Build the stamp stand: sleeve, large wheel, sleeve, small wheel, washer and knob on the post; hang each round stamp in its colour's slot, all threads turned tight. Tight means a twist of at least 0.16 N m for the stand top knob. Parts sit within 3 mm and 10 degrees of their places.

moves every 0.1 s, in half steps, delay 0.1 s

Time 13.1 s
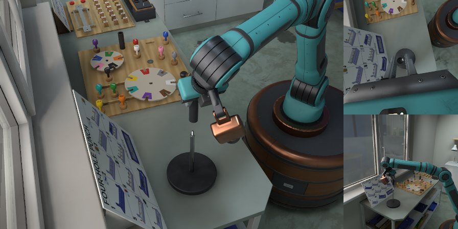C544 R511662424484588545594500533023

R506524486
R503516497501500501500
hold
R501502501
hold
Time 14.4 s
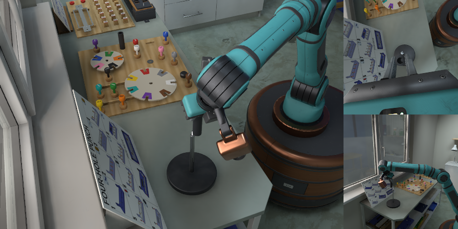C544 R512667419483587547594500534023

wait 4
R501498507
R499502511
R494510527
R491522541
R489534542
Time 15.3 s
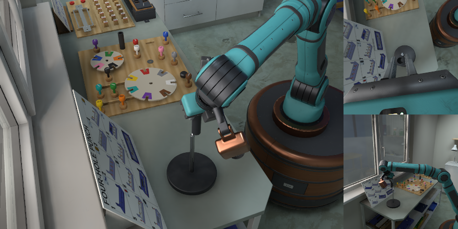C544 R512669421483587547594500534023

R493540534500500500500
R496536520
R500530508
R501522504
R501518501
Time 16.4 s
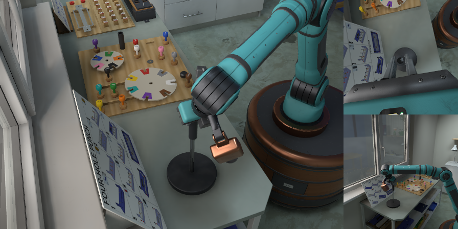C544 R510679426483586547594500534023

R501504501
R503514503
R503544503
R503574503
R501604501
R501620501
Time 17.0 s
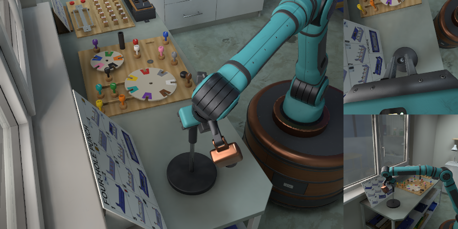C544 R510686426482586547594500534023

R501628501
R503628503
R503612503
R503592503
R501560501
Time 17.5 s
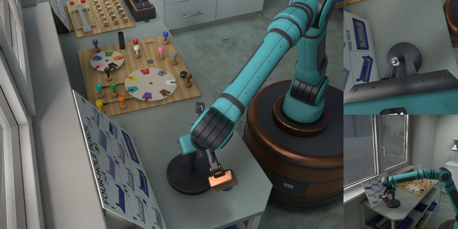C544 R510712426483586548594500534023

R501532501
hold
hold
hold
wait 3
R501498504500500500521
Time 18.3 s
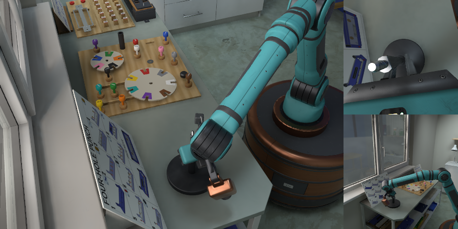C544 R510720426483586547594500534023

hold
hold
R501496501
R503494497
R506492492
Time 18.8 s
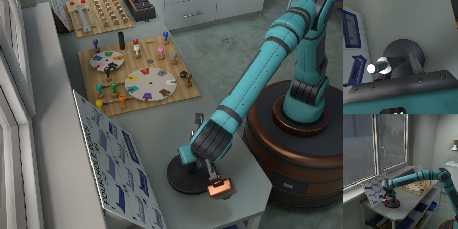C544 R510720426483586547594500534044

R511486479
R515478463
R516464458500502500500
R509444471499506499500
R493422507496514498500
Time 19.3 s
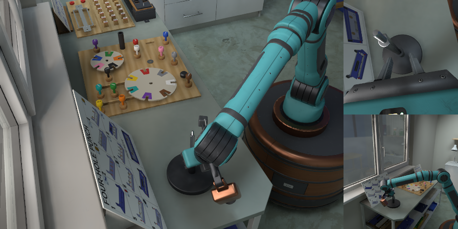C544 R513716420483586547594500534044

R472402550490526498500
R453400591487538498535
R439408620483550499500
R432424637480560499500
R427440646479568500500
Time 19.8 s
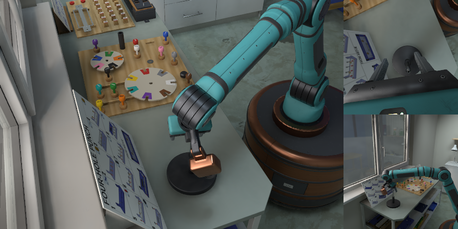C544 R504698434495590543599500510079

R426456651477572502500
R423468653476574506500
R420482653477574507500
R420492653478574512500
R418504654479574513500
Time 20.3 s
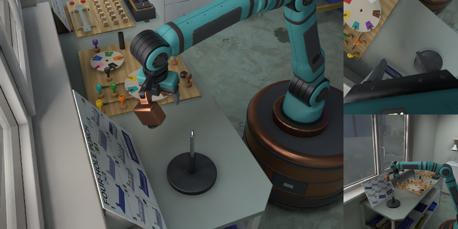C544 R488691464511596524591500459079

R417512653481574515500
R416522654482574516500
R417532653485574519500
R416544651488572522500
R417556650490570522500
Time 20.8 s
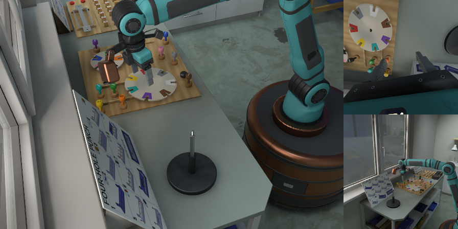C544 R470695496509599505556499417079

R419570646492566521500
R423584639495558518500
R431598627498546515500
R441612607501532513500
R458612579501520510500
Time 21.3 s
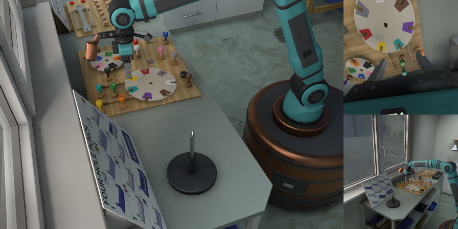C544 R453711525497600498517498401079

R476598546
R491572519
R498544504501500501500
R501520499
hold
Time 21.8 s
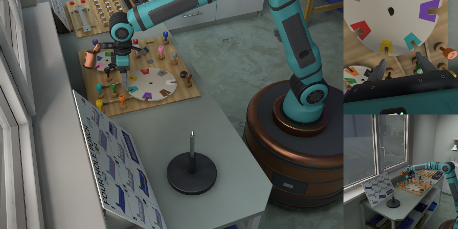C544 R448728533493600498510499401079

hold
hold
R501498499
hold
hold
R502498496
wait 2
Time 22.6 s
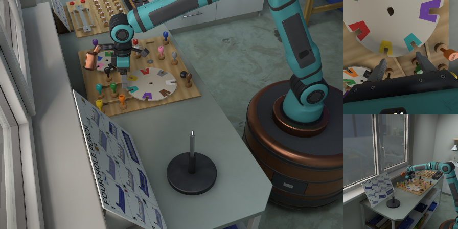C544 R448729532493600498510499401079

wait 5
R503498500
R504500499
hold
R504502499
R501504499
R503508500
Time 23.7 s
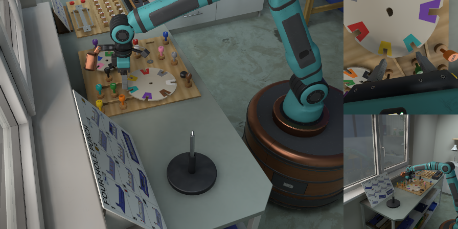C544 R449730532493600498510499401079

R501510499
R503512500
R501512499
R501512499
R501510499
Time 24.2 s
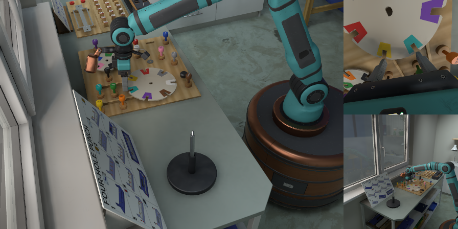C544 R449732532493600498510499401079

R501510499
R503510500
R506508500
R508506500
R510502499
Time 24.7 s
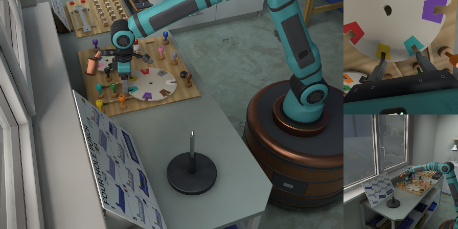C544 R449735532493600498510499401079

R510500499
hold
R506496500
hold
hold
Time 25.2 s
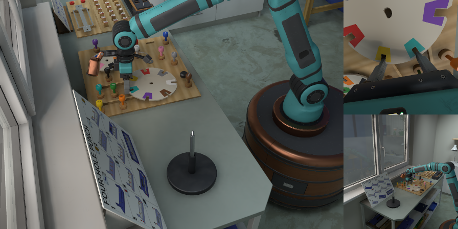C544 R450736532493600498510499401079

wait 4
R503496500
hold
hold
R503496500500500500491
hold
hold
hold
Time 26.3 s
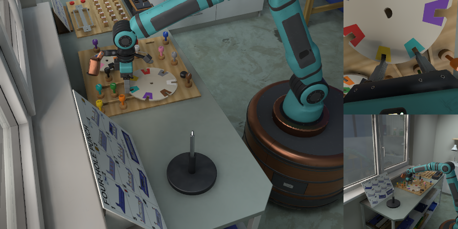C544 R450736532493600498510499401076

hold
R501494499502500496493
R503486500502500490504
R504476499502500482500
R504466499501500475500
R504458499503500468500
R504454499503500465500
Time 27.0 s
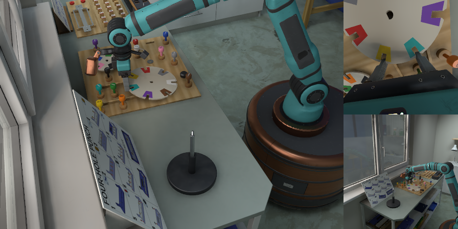C544 R451732532504600500510499401076

R506450500505500463500
R506450500505500463500
R506450500503500462500
R506450500503500462500
R506450500503500462500
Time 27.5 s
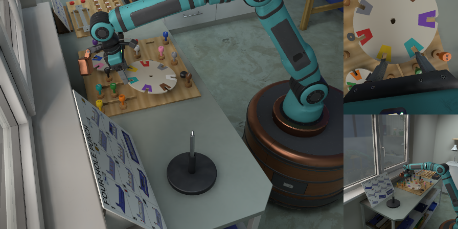C544 R451723532529596503510500401076

R506452500505500463500
R506454500505500466500
R504460499503500473500
R504470499501500480500
R503480500502500487500
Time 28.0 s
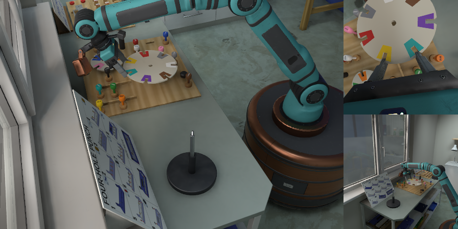C544 R452714532550587505510500401076

R503490500
hold
R501496499500500497500
hold
hold
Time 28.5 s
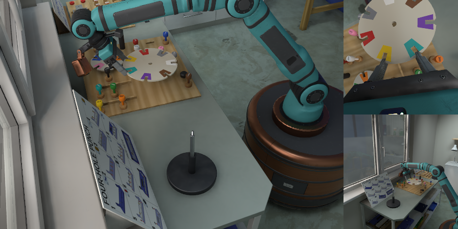C544 R452713532553585506510500401076

R504496499499500499490
R504496499
hold
hold
R501490499501500501500
R504482496500502503500
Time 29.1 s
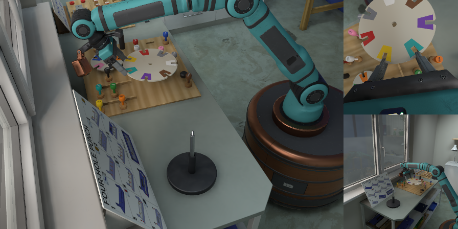C544 R452713532553584505510500401076

R514464479500508506500
R528448456501516507500
R546434423501528507500
R565428396501540507500
R577430377500554503500
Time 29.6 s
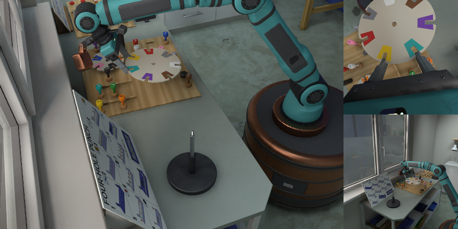C544 R457704524549587500499500400076

R582434370500564500500
R584438363499568496500
R584442363497570494500
R584444360496570493500
R584446360495570491500
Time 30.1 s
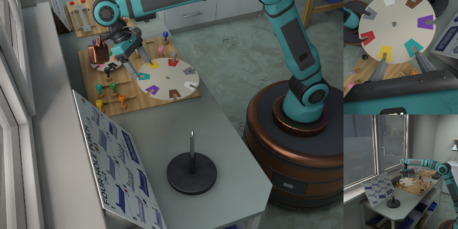C544 R473692497544587478454501411076

R584448360493570493500
R582452358493570493500
R584456360492568494500
R582462361492564494500
R576476375492552497500
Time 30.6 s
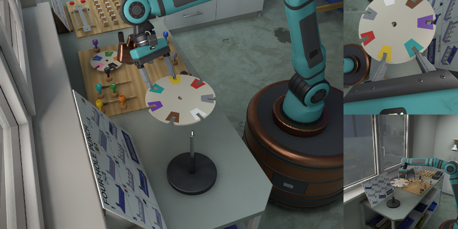C544 R491683468531584455417501445076

R564490394492540497500
R543510429494526497500
R525524459496514498500
R512526484
R506520495497502500500
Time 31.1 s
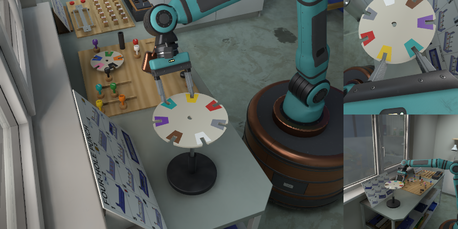C544 R501683451520582447406501466076

hold
hold
hold
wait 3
R500496503497500500500
hold
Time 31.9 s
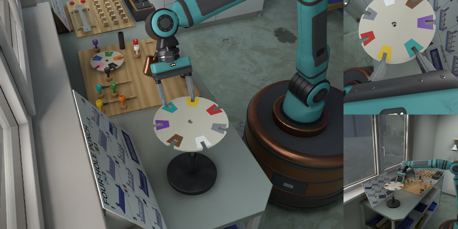C544 R501685450520582446406501466076

hold
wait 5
R504502496
R506510492
R509526483
R511538479
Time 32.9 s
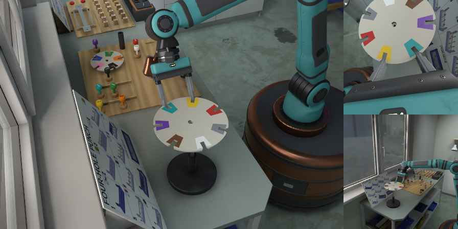C544 R502686450520582446406501466076

R509540483
R506534492
R504522499
R503510500
hold
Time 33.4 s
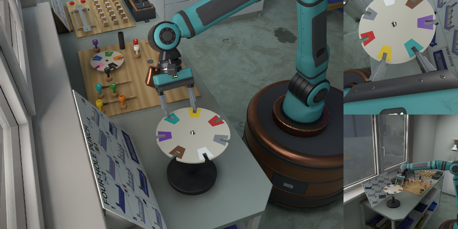C544 R503694447520582446406501466076

R503500503
hold
R501498504
R498498504
hold
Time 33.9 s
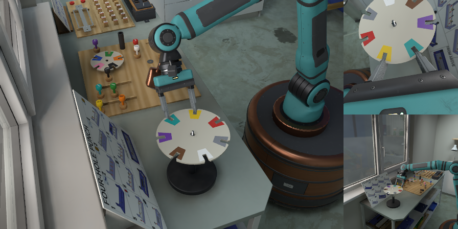C544 R503695447520581445406500467076

R499498501
R500500500
R501504501
R504506502
R504504502
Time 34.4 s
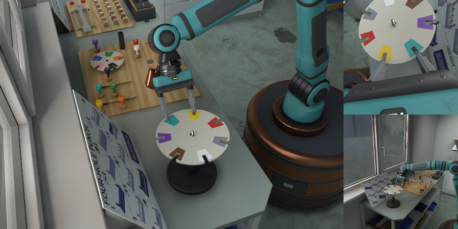C544 R503696447520582446406501466076

hold
R501498501
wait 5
R501498501
R501502501
R501508501497500500500
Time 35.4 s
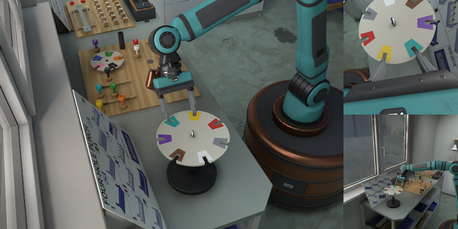C544 R503697447520582446406501466076

R501510501
R501510501
R501510501
R501510501
R501510501
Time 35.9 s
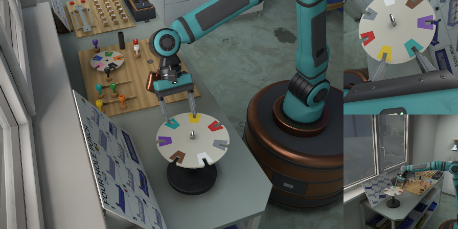C544 R503699447520581445406500466076

R501510501
R501510501
R501510501
R501510501
R501510501
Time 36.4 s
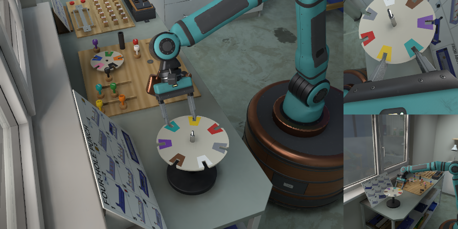C544 R503702447520581445406500466076

R501510501
R501510501
R501510501
R501510501
R501510501
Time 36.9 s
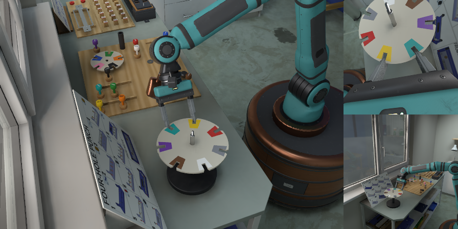C544 R503705447520581445406500466076

R503510503
R503510503
R501510501
R501510501
R501510501
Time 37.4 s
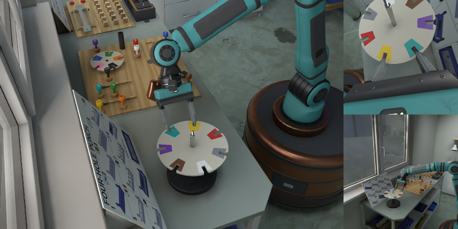C544 R503708447520581445406500467076

R501510501
R501512501
R501512501
R501512501
R501510501
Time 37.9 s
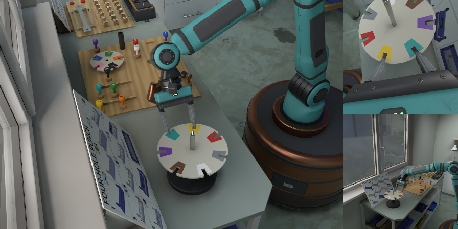C544 R503711447520581445406500466076

R501510501
R501510501
R501510501
R501510501
R501510501
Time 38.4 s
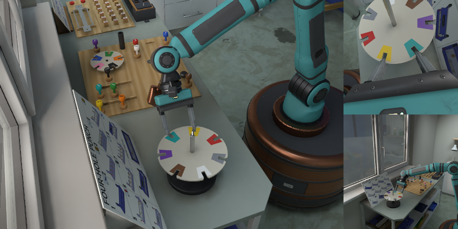C544 R503714447520581445406500466076

R501510501
R501508501
R501504501
hold
hold
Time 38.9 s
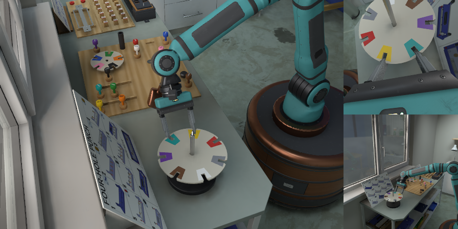C544 R503717447520581445406500466076

hold
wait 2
R500498503517500507500
R501496504535500512500
R501498507557500519500
R501496507570498523500
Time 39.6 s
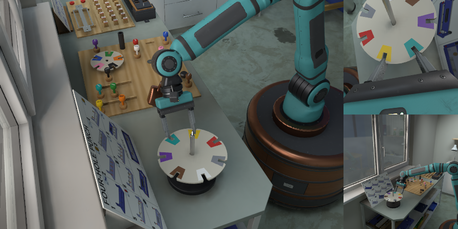C544 R503717447517587454406500467076

R498496507571498525500
R497494506561498523500
R498496504540500515500
R500498503524500508510
R500498503508500503504
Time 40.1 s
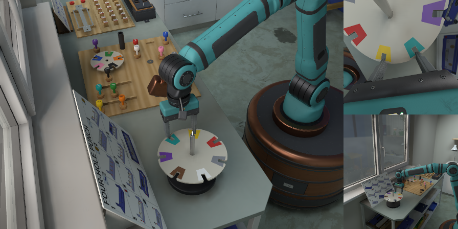C544 R502716448503600493406500466076

hold
R501496507
R499490511500500500500
R498468515
R493444522
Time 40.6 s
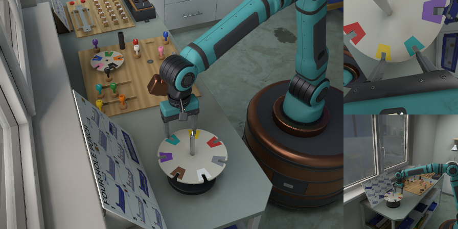C544 R502716449502600495406500466080

R485426546500496500500
R473420575500490500464
R459430610500482500500
R448444636500476500500
R441460653501466501500
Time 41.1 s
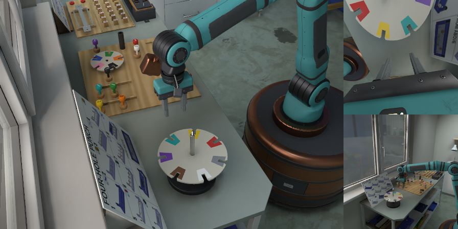C544 R497702462502600495408500460044

R439470660501458501500
R439480663501450501500
R439486665501446501500
R438492664503444503500
R439494665503444503500
